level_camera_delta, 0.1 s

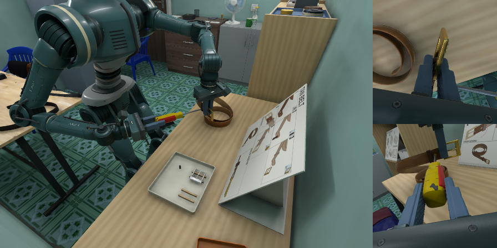R -104 445 576, 91 0 42, 42 4 -91, 28. L 85 448 637, 1 100 2, -91 1 -42, 8. Base. Camera 568, 0 63 78, 100 1 0

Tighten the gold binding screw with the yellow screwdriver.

R500499500498500499472 L500500500500500500492
